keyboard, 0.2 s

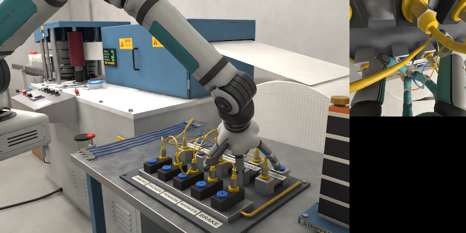R 163 311 728, 19 80 57, 12 -59 80, 20, tips 0 -17 132, 89 -29 145, 12 15 133, -12 15 133, -89 -29 145. Base. Camera 1189, -1 26 97, 100 3 0

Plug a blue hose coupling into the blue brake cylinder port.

> f5 x15 middle 2 -1 1 ring 0 -1 0
